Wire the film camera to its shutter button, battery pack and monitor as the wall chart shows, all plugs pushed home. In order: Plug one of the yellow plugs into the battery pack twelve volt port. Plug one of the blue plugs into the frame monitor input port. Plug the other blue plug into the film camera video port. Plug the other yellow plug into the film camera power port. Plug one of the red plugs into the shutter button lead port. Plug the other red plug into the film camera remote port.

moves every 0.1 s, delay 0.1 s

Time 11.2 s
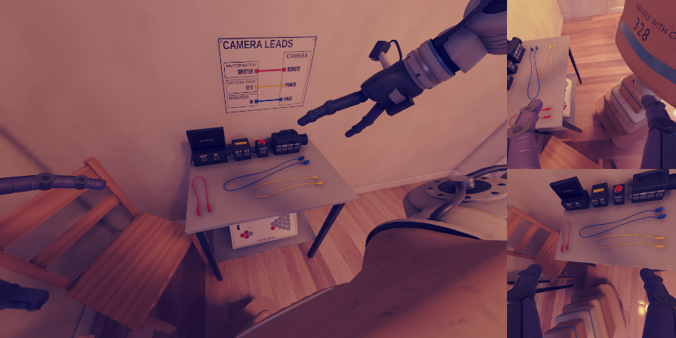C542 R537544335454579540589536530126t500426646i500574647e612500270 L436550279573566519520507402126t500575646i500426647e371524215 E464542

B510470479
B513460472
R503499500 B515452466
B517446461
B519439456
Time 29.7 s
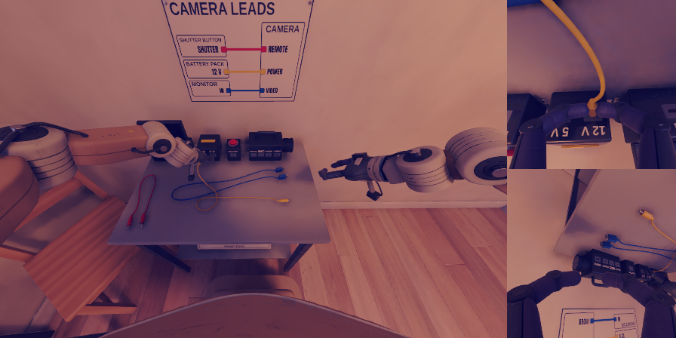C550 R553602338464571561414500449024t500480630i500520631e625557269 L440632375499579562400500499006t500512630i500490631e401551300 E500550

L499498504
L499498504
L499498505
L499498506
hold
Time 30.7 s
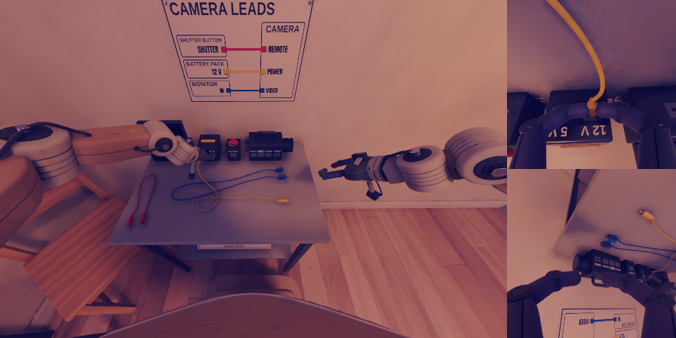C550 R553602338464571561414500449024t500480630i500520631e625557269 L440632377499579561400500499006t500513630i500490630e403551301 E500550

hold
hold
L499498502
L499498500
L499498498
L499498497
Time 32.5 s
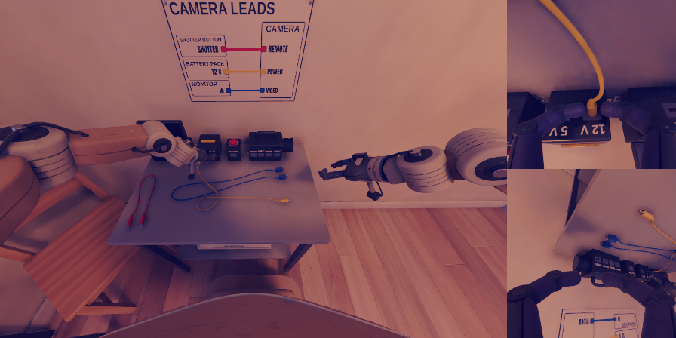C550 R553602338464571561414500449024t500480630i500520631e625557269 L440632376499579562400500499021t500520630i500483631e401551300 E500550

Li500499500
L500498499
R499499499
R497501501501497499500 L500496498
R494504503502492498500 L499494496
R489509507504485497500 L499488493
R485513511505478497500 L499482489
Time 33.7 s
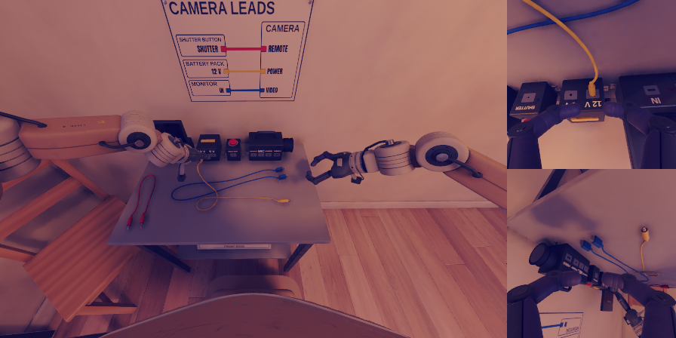C550 R541613346440569541456515411024t500480630i500520631e618563275 L439618364504577564400500506025t500521630i500480631e390542296 E500550

R476521517508466494500 L488472449504523499500
R478518515507470494500 L489477453504521498500
R481515513507474495500 L491479459504519498500e461494455
R488510509505482496500 L495484471503514499500e475497467
R494505506503490497500 L498489481502509499500e486500478
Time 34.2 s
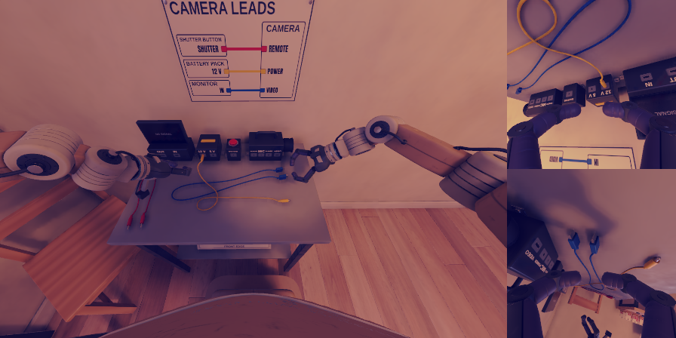C550 R529624354431571512514529405024t500480630i500520631e596560295 L435605341528572564409500541025t500521630i500480631e366537274 E500550

R498502503502495498500 L499494490501505499500
L500497496
L501498499500501500500
hold
hold
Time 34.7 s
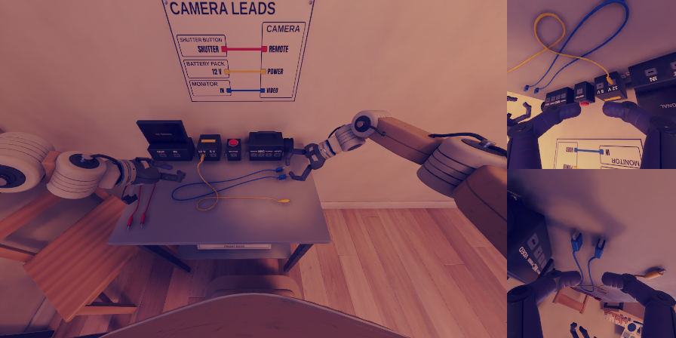C550 R527626356432573507524531408024t500480630i500520631e588557299 L434602336535570562413500549025t500521630i500480631e361538268 E500550

hold
R501499498
R502499497 L502499500
hold
L501498499
hold
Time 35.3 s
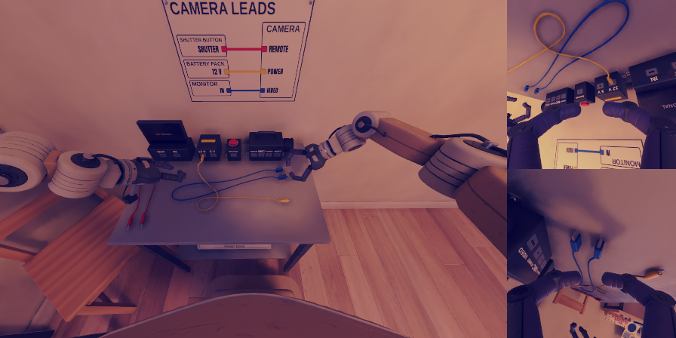C550 R528626356432573507524531408024t500480630i500520631e589557299 L434603336534570562413500549025t500521630i500480631e362538268 E500550

hold
R497504499
R494510500
R493516500
R493519499
R496519499
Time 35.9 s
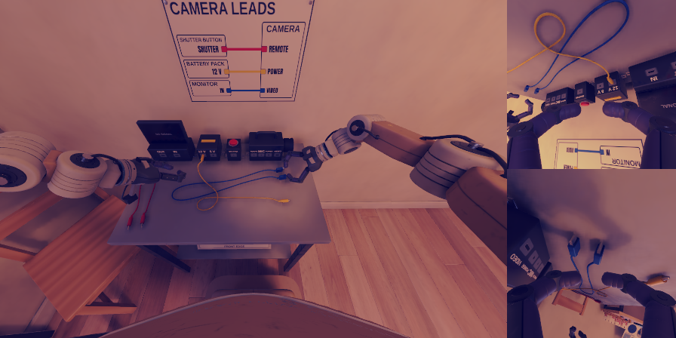C550 R526630356432573507524531408024t500480630i500520631e584559300 L434602336534570562413500549025t500521630i500480631e362538268 E500550

R499516499
R500510498
R501505498
hold
hold
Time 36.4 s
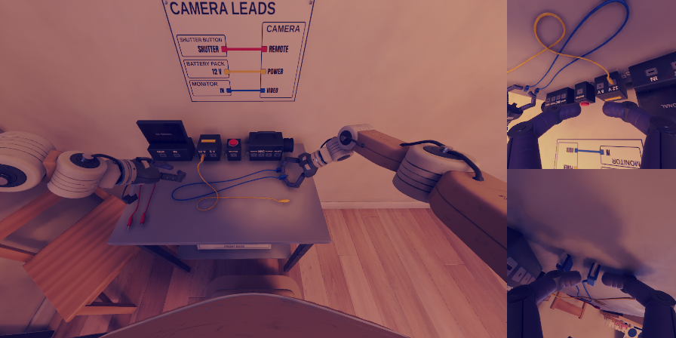C550 R525638357432573507524531408024t500480630i500520631e578562300 L434602336535570562413500549025t500521630i500480631e362538268 E500550

hold
Rt500505500i500495500 Lt500504500i500495500
hold
Ri500495500 Lt500504500
Rt500503500i500495500
R500498497i500495500
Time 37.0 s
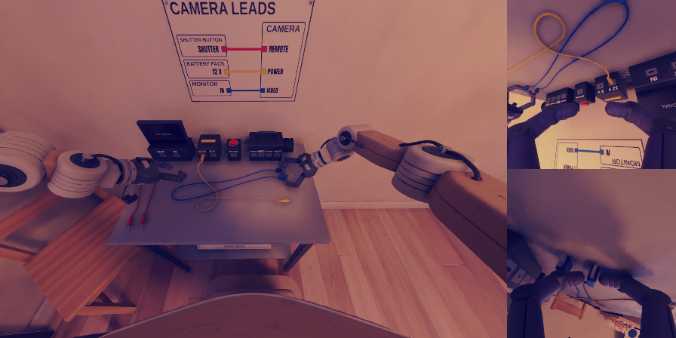C550 R525638357432573507524531408015t500484630i500516631e578562301 L434602336535570562413500549033t500525630i500476631e362538268 E500550

Rt500503500i500495500
Rt500501500i500499500
Rt500505497i500490494
Rt500512492i500480486
Rt500516488i500474479
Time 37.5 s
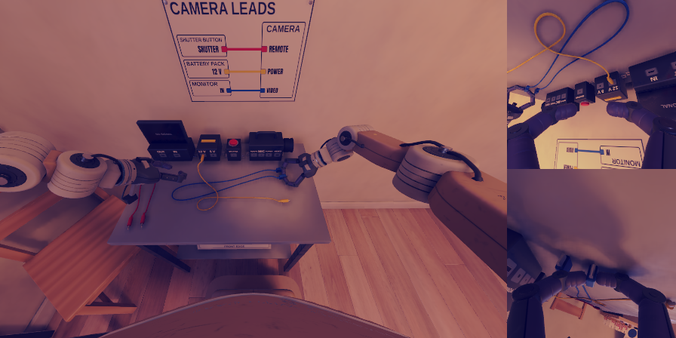C550 R525638357432573507524531408010t500486630i500512631e578562300 L434602336535570562413500549034t500526630i500475631e362538268 E500550

Rt500515490i500475480
Rt500516490i500474480
R500497498 L503499499498501499500
R501494498 L507499500495503497500
R499488496500500501500i500473479 L514500501491506492500
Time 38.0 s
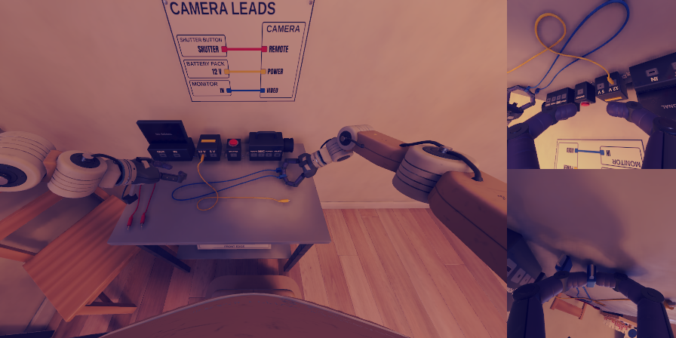C550 R524638357432573507524531408006t500488628i500511630e578562300 L435603336535571561413501549034t500526630i500475631e362537269 E500550

R495481495 L521501501486509487500
R487476491502498501500 L528502502481512483500
R476472486503495501500 L534503503476516479500
R465472481505492502500 L537504504474517477500
R455474477506491503500 L537504504474517477500
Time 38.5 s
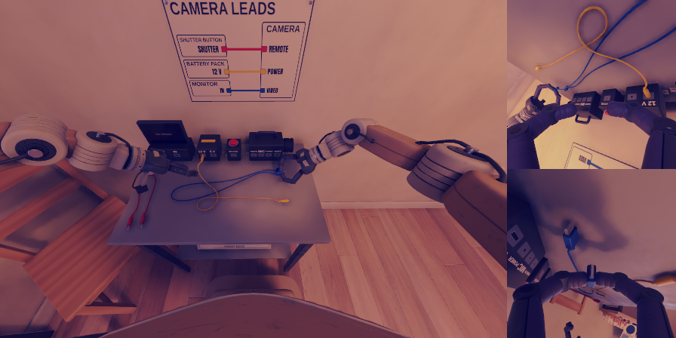C550 R519629354431572507526534410006t500488629i500510631e586560299 L447604337562572531428537559034t500526630i500475631e366538276 E500550

R449475473506490503500 L539505503474517477500
R447476473507490503500 L539507501476516479500
R451478475507490503500 L536507499482512484500
R455480477506491503500 L533507497487508488500
R466484482504493503500 L524506496493504493500
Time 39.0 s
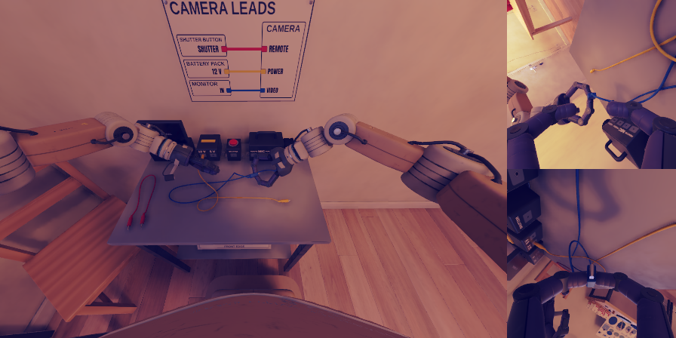C550 R493616341427569503539545420006t500488629i500510631e582561300 L468608337587546482467582547034t500526630i500475631e390549295 E500550

R476489487503495502500 L517504496497502497500
R487493492 L509502496499500499500
R495496496501499501500
L501499498
hold
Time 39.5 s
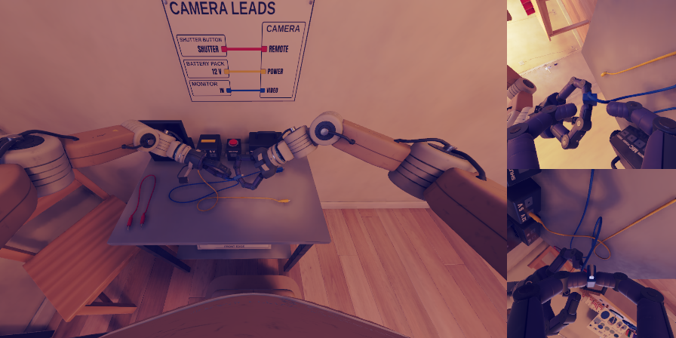C550 R481612335425567501544550426006t500488629i500510631e577561301 L476610336589538476474587542034t500526630i500475631e399554298 E500550

hold
hold
Ri500473477
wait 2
L505500497501501501500
L510501495
L514502494501501501500
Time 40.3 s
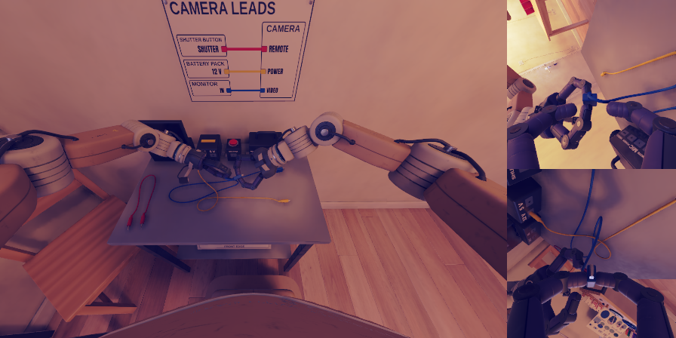C550 R481612335425566501544550426006t500488629i500510631e577561301 L476610336589539476474587543034t500526630i500475631e399554298 E500550

L514503494501501501500
L511502495
L507501497
L504500498
hold
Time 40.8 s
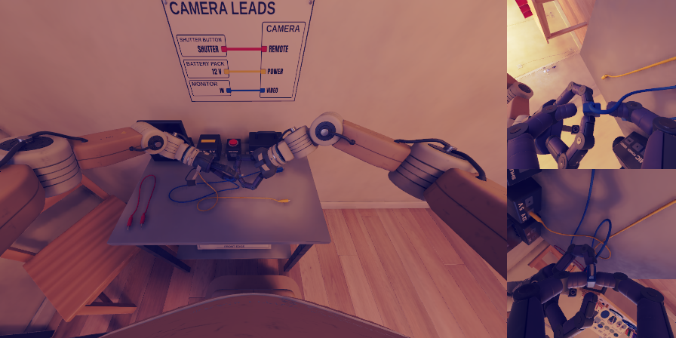C550 R481612335425566501544550426006t500488629i500510631e577561301 L482612334588540475474586544034t500526630i500475631e401555299 E500550

hold
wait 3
Lt500495500i500504500
Lt500494500i500505500
Li500505500
Rt500515491 Lt500497500i500505500
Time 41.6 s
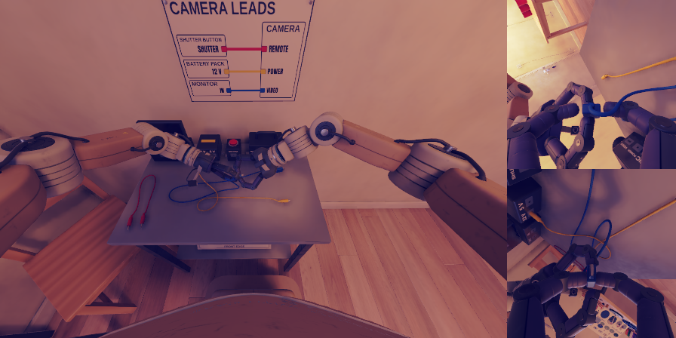C550 R481612335425566501544550426006t500488629i500510631e577561301 L482612334588540475474586544026t500521630i500478631e401555299 E500550

Li500505500
Lt500498500i500505500
Lt500497500i500505500
Lt500496500i500500499
Lt500499499i500504498
Lt500491494i500516491
Lt500485490i500526483
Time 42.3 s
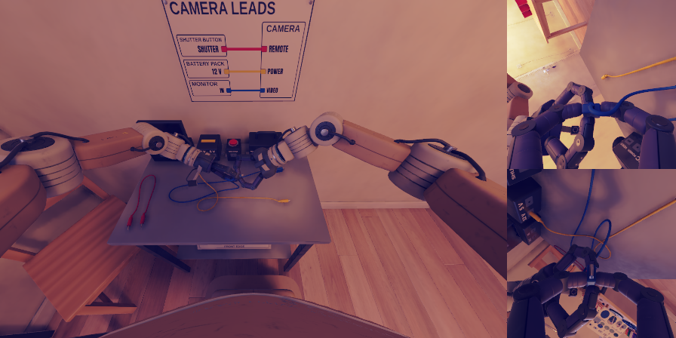C550 R481612335425566501544550426006t500488629i500510631e577561301 L482612334588540475474586544018t500518630i500483631e401555299 E500550

Lt500482488i500529479
Li500528480
hold
hold
Li500529480
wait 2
Rt500509495i500481487
Rt500502499i500496498
Rt500498500i500501500
Rt500496500i500504500
Rt500492501i500509499
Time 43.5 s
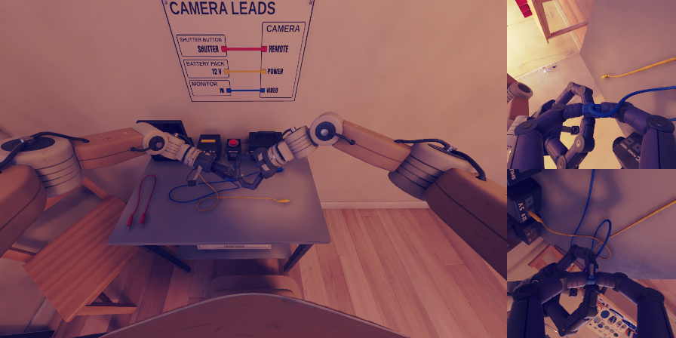C550 R481612335425566501544550426007t500487629i500511631e577561301 L482612334588540475474586544015t500517630i500485631e401556299 E500550

Rt500490502i500510499
Rt500495501i500507500
Rt500499500i500503500
hold
Ri500499500
hold
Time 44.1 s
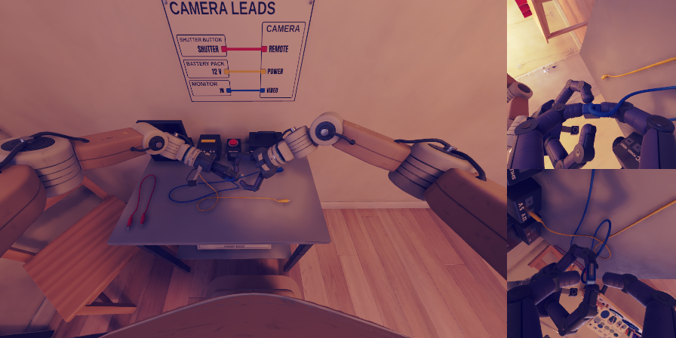C550 R481612335425566501544550426025t500479630i500520630e577561301 L482612334588540475474586544015t500517630i500485631e401555299 E500550

hold
R502498498
R505495498
R511491499499501500500
R519486499499503500500
R528483498497507501500 L498498499501500501500
R537485498495514503500 L492499501502497503500
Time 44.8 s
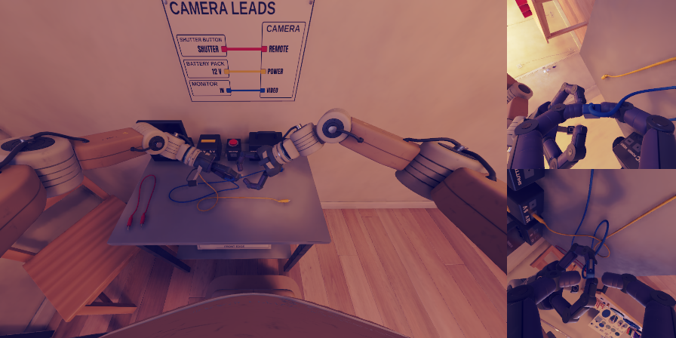C550 R486609335425566502542550424024t500479630i500520630e581560300 L482612334588540475474586544015t500517630i500485631e402555299 E500550

R544488499492522504500 L483501504504493507500
R547492499490528505500 L472504508506488511500
R549496499488532505500 L460506513509484515500e463485484
R551498499487535505500 L450508517512480519500
R550497499487535506500 L446508518513479521500
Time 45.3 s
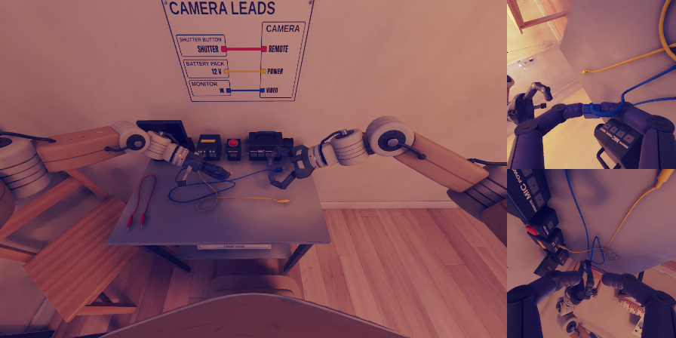C550 R509604336426563524502538408024t500479630i500520630e605564288 L470615338583555493453576546015t500517630i500485631e388551294 E500550

R549497499488535506500 L445509519513478522500
R550497500488535506500 L445510520513477523500
R549497500487534505500 L445510520513477523500
R547498500487533505500 L446511520513477522500
R542497501489530505500 L446512520513477522500e498499498
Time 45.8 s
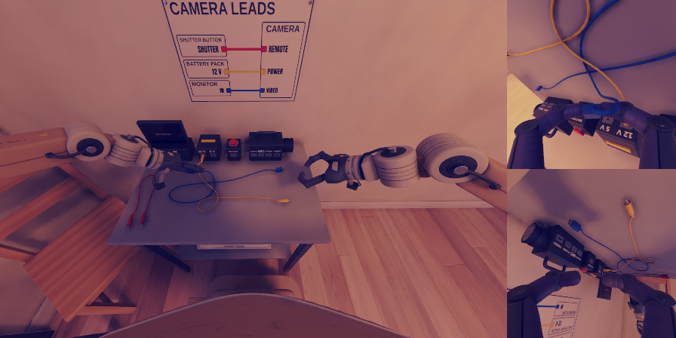C550 R536603337445566552442514420024t500479630i500520630e621563273 L440621350549578537414539532015t500517630i500485631e373545283 E500550

R534498501492525504500 L450513520512479521500e504501504
R523498500494517502500 L459514520510482518500
R513498500496510501500 L469516519508486514500
R506498500 L481517516506491509500
L491515512503495505500
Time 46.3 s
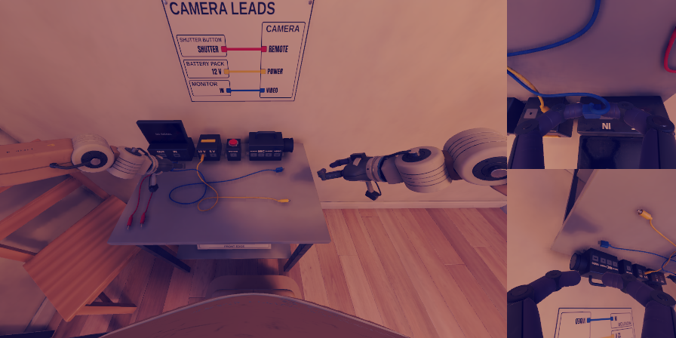C550 R552602338463571561415500448024t500479630i500520630e625558269 L415629362505578562400504503015t500517630i500485631e374547284 E500550

L497511508
L500506505
hold
L501500499
hold
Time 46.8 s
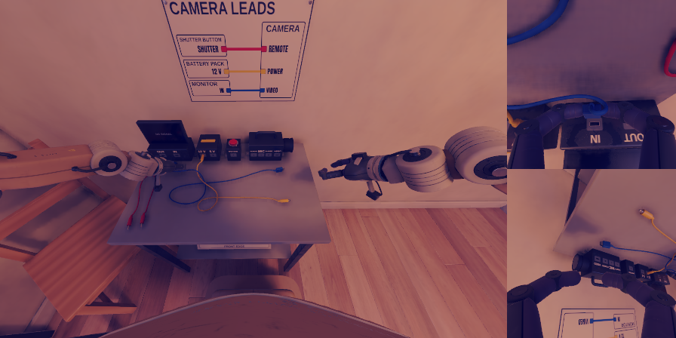C550 R553602338464571561414500449024t500479630i500520630e625558269 L412634366499577564400500499015t500517630i500485631e378551287 E500550

Lt500481488
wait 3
R499499499
hold
hold
L499497504
